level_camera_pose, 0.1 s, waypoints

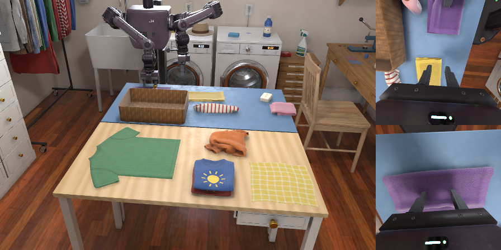R -240 849 1871, 0 100 0, 100 0 -4, 62. L -29 723 1841, 0 100 0, 9 0 100, 34. Base. Camera 870, 0 51 86, 100 0 0
R440712718500600500600500496062 L493681710500600500509500600034 B500500500

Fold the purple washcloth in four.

R440712718500600500600500494062
